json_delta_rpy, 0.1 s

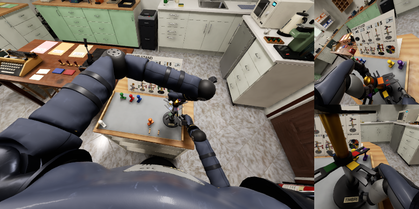R 444 -94 29, 22 58 -78, 94 -34 1, 20, tips 18 23 124, 16 72 125, 6 44 73, -10 41 65, -21 40 59. L 456 -52 243, -1 0 -100, -68 -73 0, 22, tips 16 -28 124, 24 -65 125, 6 -65 125, -10 -40 62, -21 -40 56. Base. Head 8 57. Camera 118 9 717, 54 8 -84, 14 -99 0

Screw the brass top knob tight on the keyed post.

{"right": {"grip": 0.25}, "left": {"position": {"x": 0.1, "y": -0.1, "z": -0.5}, "rotation": {"roll": -0.4, "pitch": 0.0, "yaw": -10.9}, "grip": 0.07, "ring": {"ring_x": 0.0, "ring_y": 0.0, "ring_z": -1.6}}}
